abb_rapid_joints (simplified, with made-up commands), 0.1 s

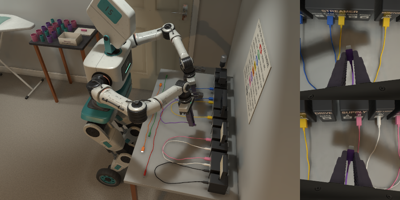R joints 99 34 -99 93 -99 80 -108, 561 -168 120, 28 -5 -96, -19 -98 0, 16. L joints 106 18 -108 86 -90 74 -102, 561 79 121, 28 5 -96, 18 -98 0, 16. Torso joints 285. Base. Camera 545 -1128 1159, -17 72 -68, 98 21 -2
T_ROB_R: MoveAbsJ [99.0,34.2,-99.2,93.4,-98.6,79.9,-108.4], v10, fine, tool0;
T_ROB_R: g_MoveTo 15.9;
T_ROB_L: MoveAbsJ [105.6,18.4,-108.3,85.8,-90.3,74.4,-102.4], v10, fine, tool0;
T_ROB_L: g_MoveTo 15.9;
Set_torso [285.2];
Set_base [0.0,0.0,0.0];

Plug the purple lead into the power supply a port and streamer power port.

T_ROB_R: MoveAbsJ [95.2,32.2,-99.5,85.1,-99.6,74.3,-120.7], v400, fine, tool0;
T_ROB_R: g_MoveTo 0.0;
T_ROB_L: MoveAbsJ [100.7,13.5,-108.2,75.3,-91.4,70.4,-113.2], v500, fine, tool0;
T_ROB_L: g_MoveTo 0.0;
Set_base [0.0,-0.1,0.0];
